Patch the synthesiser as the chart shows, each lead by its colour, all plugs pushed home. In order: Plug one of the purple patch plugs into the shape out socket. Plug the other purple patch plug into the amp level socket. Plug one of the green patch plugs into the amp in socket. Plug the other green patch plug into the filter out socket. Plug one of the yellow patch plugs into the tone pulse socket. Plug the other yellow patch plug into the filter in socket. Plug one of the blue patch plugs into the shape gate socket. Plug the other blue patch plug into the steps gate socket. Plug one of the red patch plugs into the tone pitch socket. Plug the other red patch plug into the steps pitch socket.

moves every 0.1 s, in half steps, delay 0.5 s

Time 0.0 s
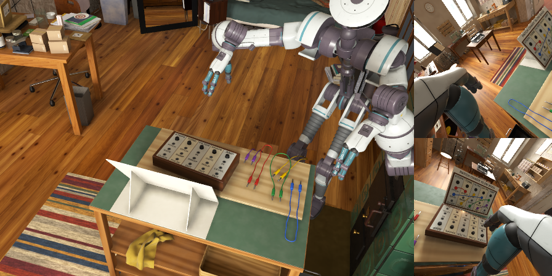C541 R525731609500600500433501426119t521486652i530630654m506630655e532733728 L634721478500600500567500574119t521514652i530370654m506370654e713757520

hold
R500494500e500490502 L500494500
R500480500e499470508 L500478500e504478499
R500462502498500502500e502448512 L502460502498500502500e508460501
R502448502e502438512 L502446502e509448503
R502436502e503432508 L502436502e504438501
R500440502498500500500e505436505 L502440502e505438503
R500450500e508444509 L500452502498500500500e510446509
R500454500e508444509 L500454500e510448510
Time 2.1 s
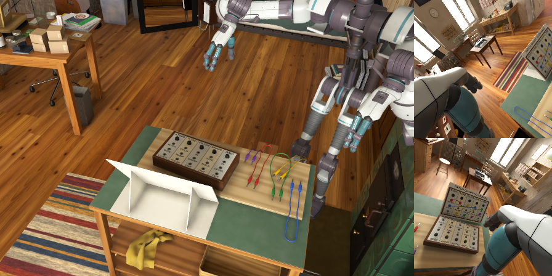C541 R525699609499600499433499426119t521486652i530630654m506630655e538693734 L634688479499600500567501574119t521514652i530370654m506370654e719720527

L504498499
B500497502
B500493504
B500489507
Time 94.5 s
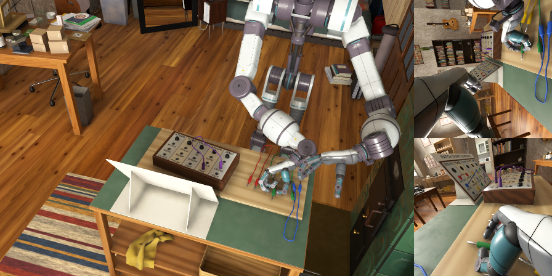C541 R588810517484574435403500524011t524536633i526581635m509554593e557751634 L615748476450553431581500441119t521514652i530370654m506370654e712743590

R500500498
Rt499498502
hold
hold
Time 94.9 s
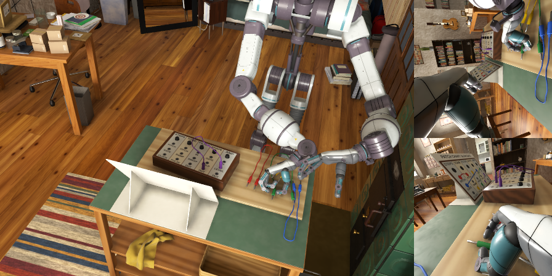C541 R588810517484574435403501524011t524536632i526581635m509554593e557751634 L615747477450553431581500441119t521514652i530370654m506370654e712743591

hold
hold
Rt500502500i500497500
Rt500504500i500495500
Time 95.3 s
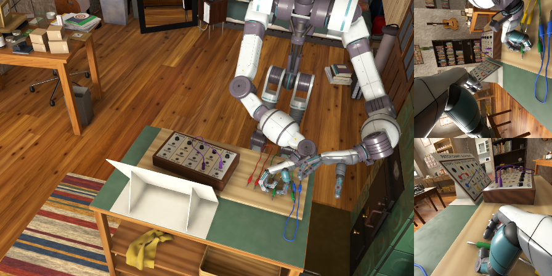C541 R587810517484574435403500524012t524535633i526581636m509554593e557751634 L615748476450553431581500441119t521514652i530370654m506370654e712743590

Rt500504500i500495500
Ri501495500
Ri501495500
Rt500503500i501495500
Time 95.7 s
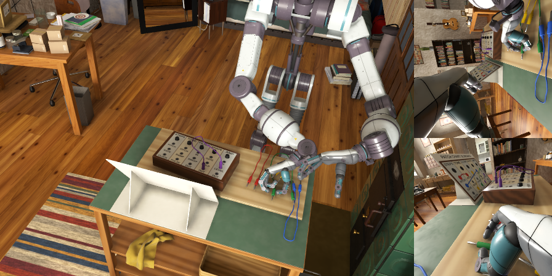C541 R587810517484574435403500524012t524535634i526581636m509554593e557751634 L615748476450553431581500441119t521514652i530370654m506370654e712743590

Rt500504500i501495500
Rt499504500i500495500
Rt500501499i500499499
Rt500503497i500497497m500500498
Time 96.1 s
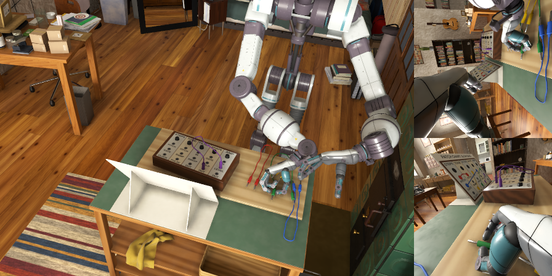C541 R588810517484574435403500524006t524538634i526575636m509554593e557751634 L615748476450553431581500441119t521514652i530370654m506370654e712743590

Rt500506496i501495496m500499496
Rt500506497
Rt500505498i501496498m500500496
Rt500504499i501497499m500500496
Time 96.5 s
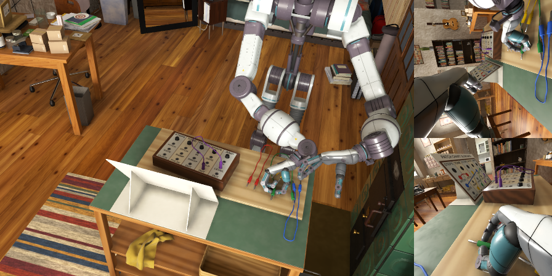C541 R588810517484574435403500524002t525540634i527570636m509554593e557751634 L615748476450553431581500441119t521514652i530370654m506370654e712743590

Rm500500496
Rt500502500i500498499m500500496
Rm500500496
R498496500t500504499i500496498m500501497 L491498497500504500500
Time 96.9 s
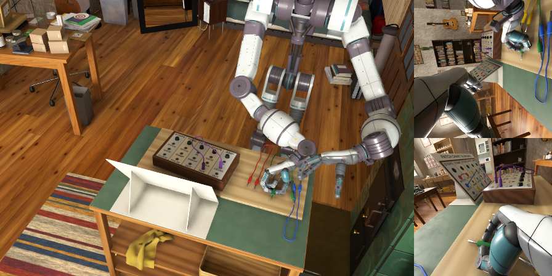C541 R587810517484574435403500524001t525540633i527570635m509554590e557751634 L615748476450553431581500441119t521514652i530370654m506370654e712743590

R498484500t501507497i501493496 L471494495500512500500
R496464501t501508497i501492496m500501498 L445488487500522500500
R492444503502498500500t502509497i502491496m500501498 L418488481500536498500
R483430509508492499500t502510497i502491496m500501498e447480499 L405490479500544498500
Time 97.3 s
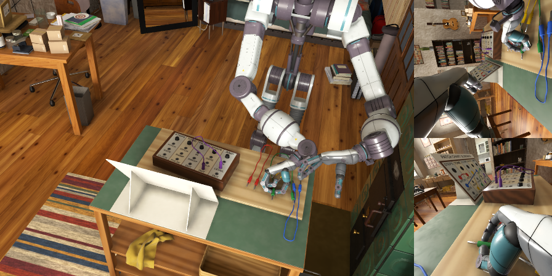C541 R588810517484574435403500524001t524541633i528570635m509554585e557751634 L615748476450553431581500441119t521514652i530370654m506370654e712743590

R472418517518476497500e411468503 L410496481502544500500
R463418520528462497500t502512495i502488493m500500499e392458508 L427506486502534500500
R461430523534456498500t502514494i502486492e394454512 L452514494500522498500
R463444522536454500500t503515492i503484490e407454512 L477518498500510498500
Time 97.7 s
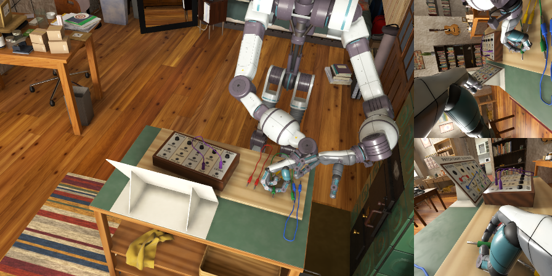C541 R587806517484574435403500524000t524541632i527569635m509555581e556750634 L609746475444553436576500434119t521514652i530370654m506370654e706740586

R465456522537452504500t503517491i503483489e415452510 L496512499
R467460520536452506500t504519490i504481488e424448507
R465466518534452508500e434446505
R465472518535452512500e444446503 L500500500500500498500
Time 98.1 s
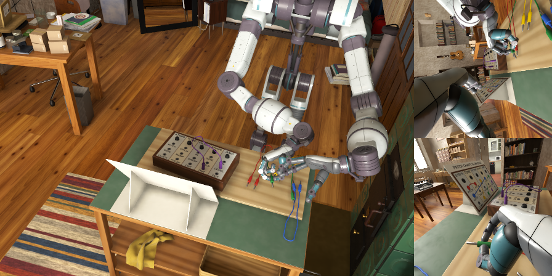C541 R583790520494581442400499509000t524542633i528569636m509556579e539744635 L590745472427552456552501415119t521514652i530370654m506370654e682725573

R463476518533454515500e451446500 L498500500
R465478518531454517500e455446499
R467482518530454519500e461448498
R468482517528454522500
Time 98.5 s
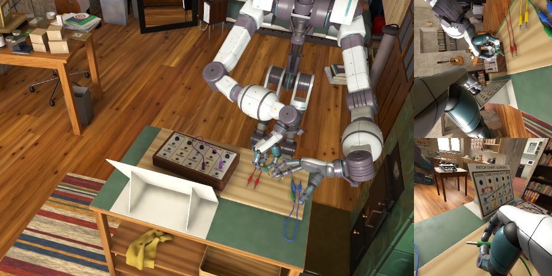C541 R576780526508594465403499475000t524542633i528569636m509556579e522734637 L587747472425552459548500412119t521514652i530370654m506370654e678722572

R467484518526454524500
R467486520523454527500
R467488518519454529500
R468490517517454530500t504518491i504482488e472452503
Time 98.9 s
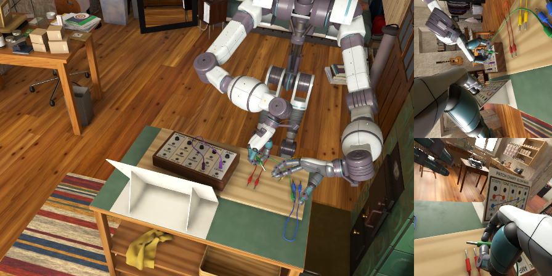C541 R568775531505599491417499444000t524542633i528569636m509556579e511723638 L587748473426553459548500412119t521514652i530370654m506370654e678722572

R468492517516454532500t503515493i503485490m500501499
R468494517514456532500t503512495i503487492
R469496519510456533500
R467496520506454534500t502508497i501491495m500500499
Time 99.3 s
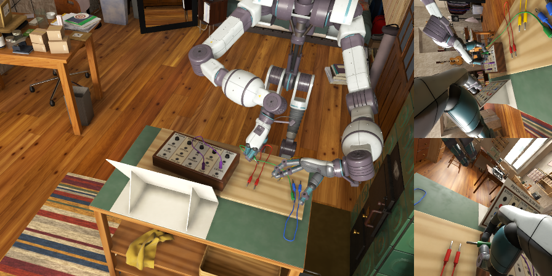C541 R560772536487599509441499419000t524542633i528569636m509556579e504713638 L587748472426553459548500412119t521514652i530370654m506370654e678722572

R467498520504454534500i499491494e466464524
R467502520500456535500m500499500e464464526
R467504518497456533500i502491495
R465508518495454533500t502509496i502491494m500500501
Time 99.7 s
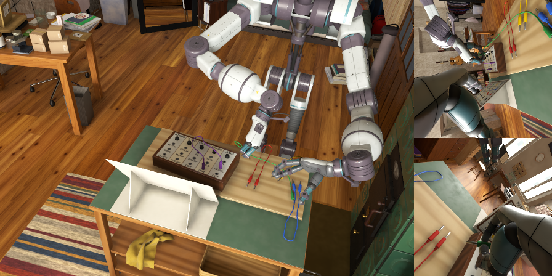C541 R552770540460591511472500404000t524542633i528569636m509556578e499704639 L587748472426553459548500412119t521514652i530370654m506370654e678722572

R462508517491456532500
R464512516491460528500t502512495i502489493
R466518514490464524500t503514494i503487492e467490544
R471518509491472518500t502515493i503485492
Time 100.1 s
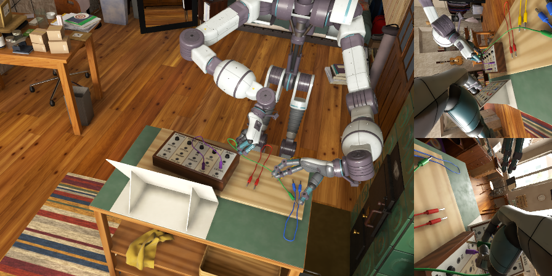C541 R544769543437577496506499400000t524542633i527569636m509556577e491697644 L587747472426553459548500412119t521514652i530370654m506370654e678722572

R474522502494484511500
R480522499499494504500t501512494i499488493m500500499
R491512497500498500500t502510495i501489494
R498502498
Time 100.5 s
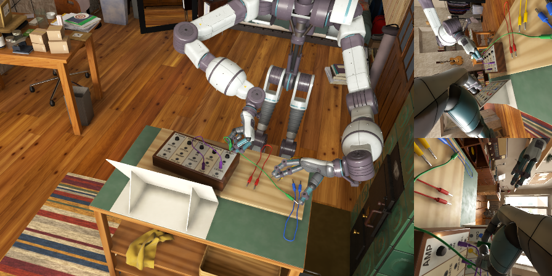C541 R536770546426560470537500407000t524542633i527569635m509556578e483694654 L587747472426553459548500412119t521514652i530370654m506370654e678722572

Rm500500501
hold
hold
R508516501495500495500
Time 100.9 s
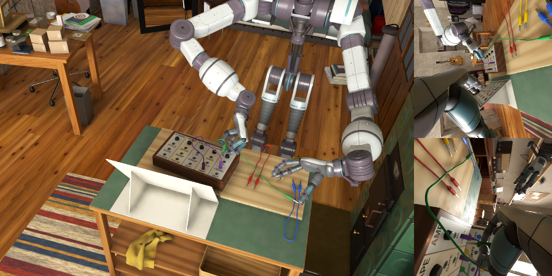C541 R531774547425551458550500413000t524542633i528569636m509556578e479694660 L587748473426553459548500412119t521514652i530370654m506370654e678722572

R514530502490500491500
R511536502t501512495
R504526501496500499500t501511495e506516499
R500514500
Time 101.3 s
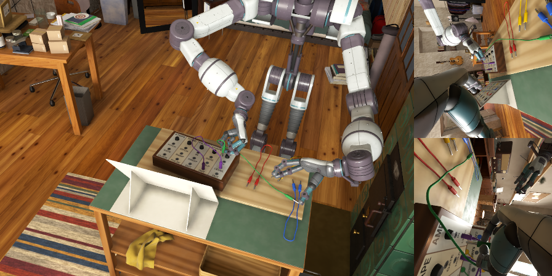C541 R531774546426552457550500413000t524542633i528569636m509556578e479694660 L587747472426553459548500412119t521514652i530370654m506370654e678722572

hold
hold
hold
R500500500
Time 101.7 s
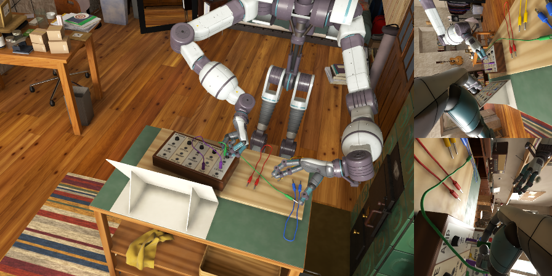C541 R533779547428553455549495413000t524542633i528569636m509556579e480699661 L587748473426553459548500412119t521514652i530370654m506370654e678722572

R502504502496500499500
R502506502493500497500
R500506502i501488494
R500504500i501489494
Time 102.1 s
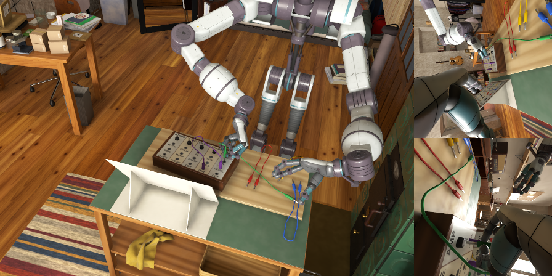C541 R533781547428552455549494413000t524542633i528569636m509556579e481700661 L587748473426553459548500412119t521514652i530370654m506370654e678722572

R500506500
R500508500t502511496
R500508498
R500510500
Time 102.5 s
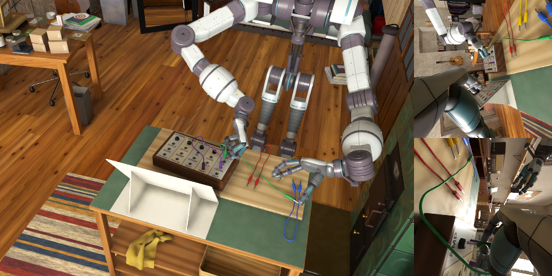C541 R533782547428552454549491413000t524542633i528569636m509556579e481702661 L587748472426553459548500412119t521514652i530370654m506370654e678722572

hold
Rt502511495
hold
hold
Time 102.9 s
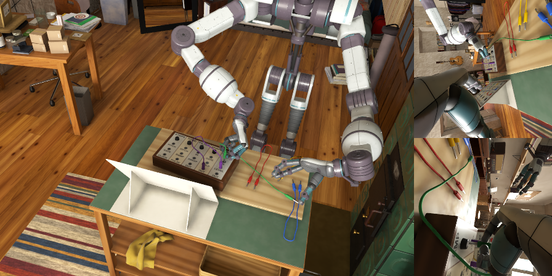C541 R533783547428552453549491414000t523542633i527569636m509556579e481702662 L587748472426553459548500412119t521514652i530370654m506370654e678722572

R500504500
R500510500
R500516500
R500518500t502512495
R500522500t503514494i503486492
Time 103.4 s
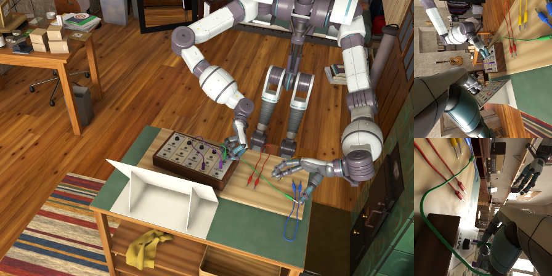C541 R533784547428552453549491414000t523542634i527569636m509556579e481703662 L587748472426553459548500412119t521514652i530370654m506370654e678722572

R500520498t503516493i503485491
R500522500t504518491i503483489
R498526502t505519490i502481487
R498528500t506521489i502479486
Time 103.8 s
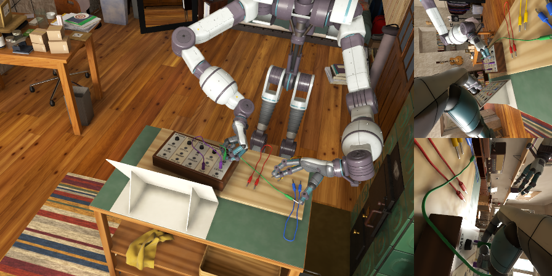C541 R533785547428552453549490414000t523542633i527569636m509556579e482704662 L587747473426553459548500412119t521514652i530370654m506370654e678722572

R498530500500500500500i503479486
R500524500
hold
hold
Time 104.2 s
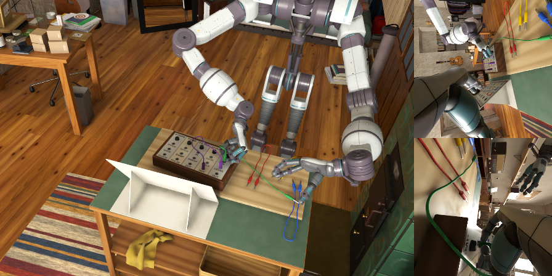C541 R533788547428552453549490414000t520543633i529569637m509556579e482706661 L587747473426553459548500412119t521514652i530370654m506370654e677722572

hold
hold
R498516498
R498520498
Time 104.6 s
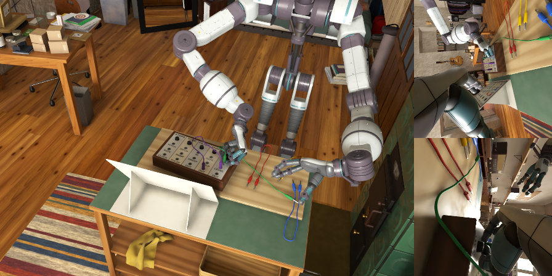C541 R533791547428551453549490414000t520543633i528569637m509556579e483708662 L587748473426553459548500412119t521514652i530370654m506370654e678722572

R500522498
hold
hold
R498522498
hold
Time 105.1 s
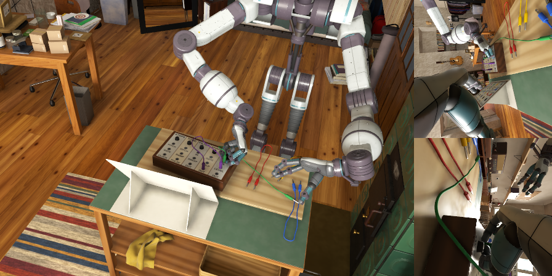C541 R533791547428551453549490414000t520543633i528569637m509556579e483708662 L587747473426553459548500412119t521514652i530370654m506370654e678722572

hold
R498516498
R498506500
R498500500
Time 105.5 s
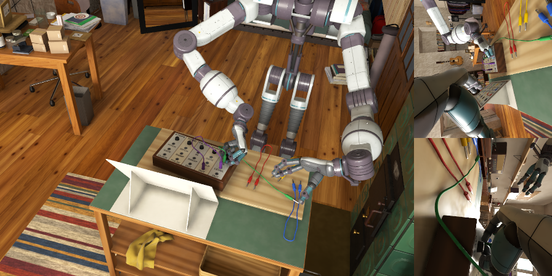C541 R533791547428551453549489414000t520543633i527569637m509556579e483709662 L587747473426553459548500412119t521514652i530370654m506370654e677722572

hold
hold
hold
Rt506517492i504482488m500500499
Rt505513494i502486491m500500498
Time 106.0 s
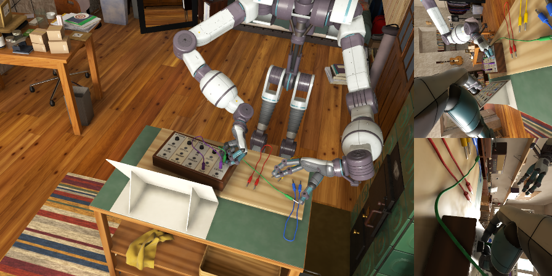C541 R533791547428552453549490414000t520543633i527569637m509556579e483709662 L587748473426553459548500412119t521514652i530370654m506370654e678722572

Rt503507497i502492496m500500499
Rt500501500i501500500m500500501
R500502500t500499500
Ri500501500
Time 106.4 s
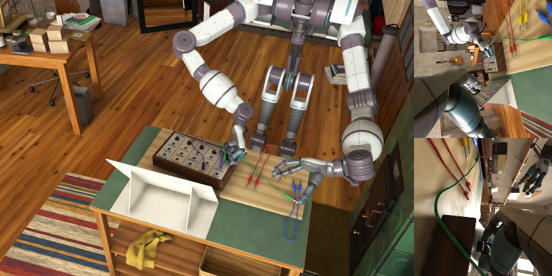C541 R533791547428552453549490414000t521543633i528569637m509556579e483709662 L587747472426553459548500412119t521514652i530370654m506370654e678722572

Rt500499500i500501500
Rt500499500i500502500
Rt500495500i499506500m500500501
Rt502491501i498511498m500499506
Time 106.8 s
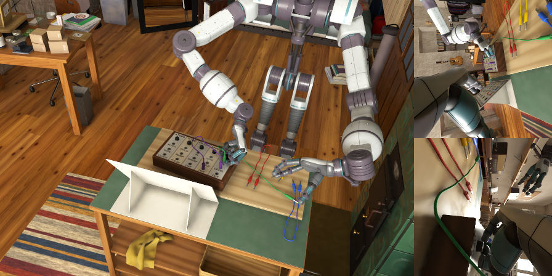C541 R533791547428551453549490414000t521543633i528569637m509556578e483708662 L587747472426553459548500412119t521514652i530370654m506370654e678722572

Rt503493500i499507498m500500507
Rt502498500m500500507
Rt502502500i500499500m500500507
Rt501504500m500499506
R500498500m500499505
R498492498
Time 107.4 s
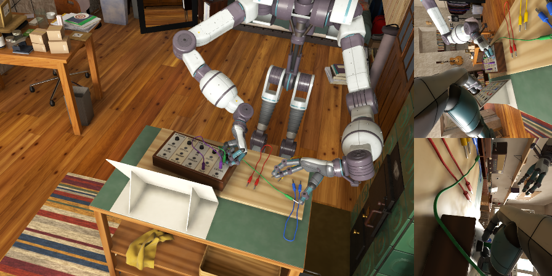C541 R533791547428551453549490414009t521537633i527576637m509556581e483708662 L587747472426553459548500412119t521514652i530370654m506370654e678722572

R493484497
R493480495
R495482495
R498492498
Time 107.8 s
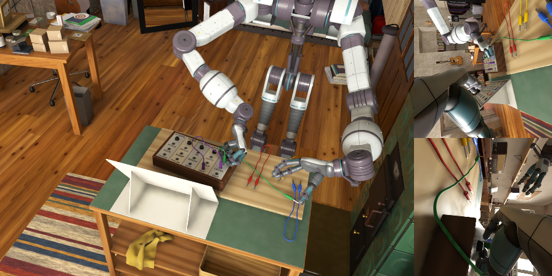C541 R533791547428551453549490414011t524536633i526579636m509555590e483708662 L587747472426553459548500412119t521514652i530370654m506370654e678722572

hold
R500502500
hold
Rt500501500i500496500
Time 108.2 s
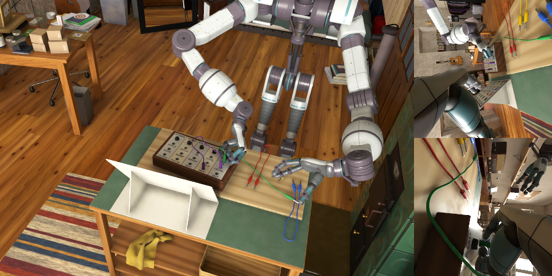C541 R532788546428551453549490414008t524538633i526579636m509554593e482707663 L587747472426553459548500412119t521514652i530370654m506370654e678722572

Rt500503500i500495500
Rt500503500i501495500
Rt500504500i501495500
Rt500499500i501495500
Ri500495500
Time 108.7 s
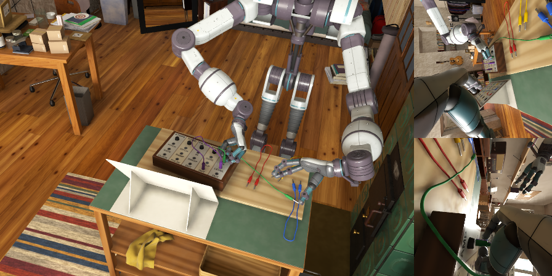C541 R531787546428551453549490414008t524538633i526579636m509554593e481706663 L587747472426553459548500412119t521514652i530370654m506370654e678722572

Rt500504498i500496498
Rt501513494i502489493m500500497
Rt503521490i504483489m500499496
Rt503521490i504481489m500500496
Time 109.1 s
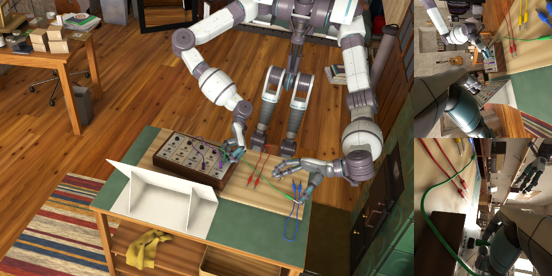C541 R531787546428551453549490414002t524540634i527572636m509554593e481706663 L587747472426553459548500412119t521514652i530370654m506370654e678722572

Ri504482489m500500496 L500500500
Rm500500496
Rm500500496
Rm500500496
hold
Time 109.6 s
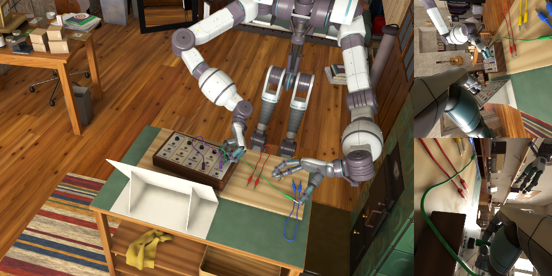C541 R531787546428551453549490414000t524542632i527569635m509554590e481706663 L587748472426553459548500412119t521514652i530370654m506370654e678722572

Rm500500496
hold
hold
Rm500501498
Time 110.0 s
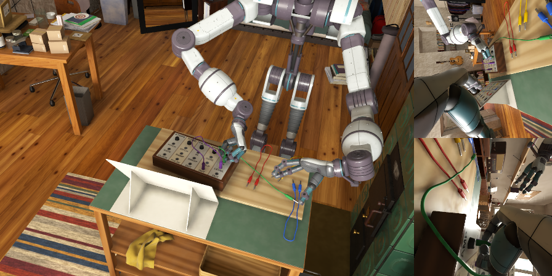C541 R531787546428551453549490414000t524542633i527569635m509554585e481706663 L587748472426553459548500412119t521514652i530370654m506370654e678722572

hold
hold
hold
R500502500
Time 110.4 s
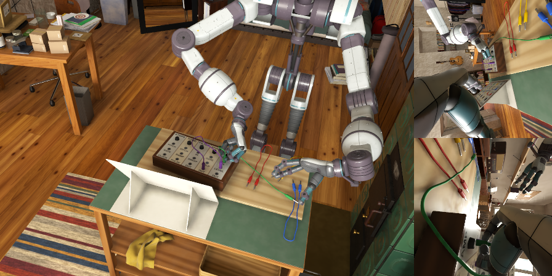C541 R531787546428551453549490414000t524542633i527569635m509554581e481706663 L587748472426553459548500412119t521514652i530370654m506370654e678722572

R500506500
R500510500
R500514500
R498516500
R498520500
R498520500
R498524500
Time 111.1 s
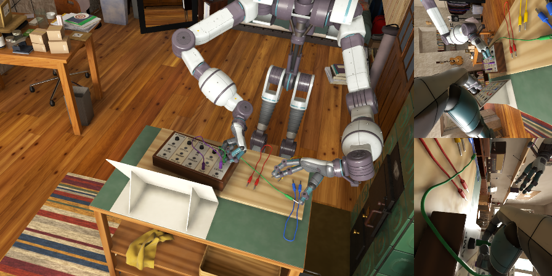C541 R532787546428551453549490414000t524543632i527569635m509555579e482707663 L587747472426553459548500412119t521514652i530370654m506370654e678722572

R498524500
hold
hold
hold
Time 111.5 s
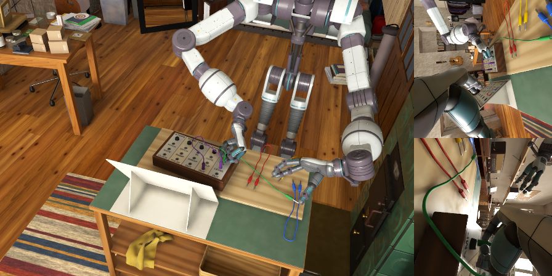C541 R532788546428551453549489414000t522543632i527569635m509555579e482707663 L587747473426553459548500412119t521514652i530370654m506370654e677722572

R498510500t504510496i502490495
R498502500t501500500i500499500
R496502499t500499500i500500499
R498498500i500500499
R510482509t501500500i500501500
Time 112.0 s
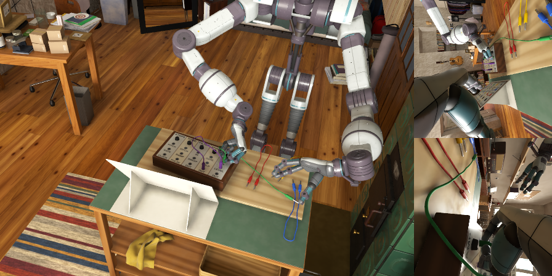C541 R532789546429552453549489414000t520543631i527569634m509555579e482708663 L587748473426553459548500412119t521514652i530370654m506370654e677722572

R525462518502500500500t501499500e494480499
R541444528507498493500t500495501i499505500m500500501e489466498
R552438534513498484500t502491502i499511500m500499507e488460500
R554446533524500472500t503489502i499513500e486454500
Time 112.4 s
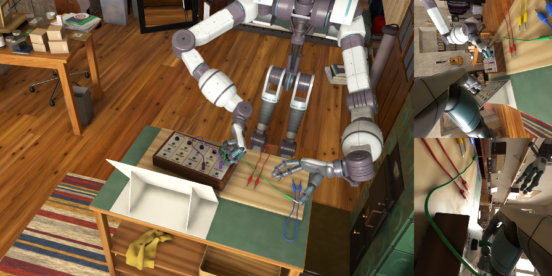C541 R532788546429552453549490414001t519541632i527571634m509555579e482708663 L587748472426553459548500412119t521514652i530370654m506370654e678722572

R552456530531500464500t503488502i498512501m500500507e486448500
R552464530534498460500t501489504i498511501m500500507
R549466528535496458500t498489509i498511506m500500506
R543470525532498462500t499493507i498508506m500500504
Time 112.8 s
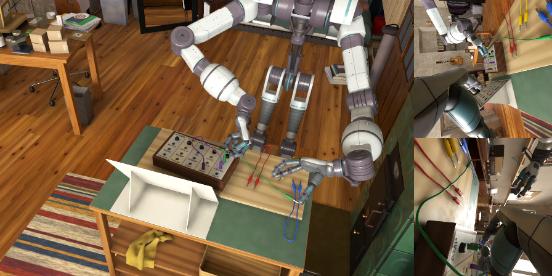C541 R538780550431556454550491414006t520538633i527574635m509555579e480704663 L587747472426553459548500412119t521514652i530370654m506370654e678722572

R536474518525498469500t498498503m500500502
R522486510515500481500t500501498
hold
R500502500504500497500t502500498
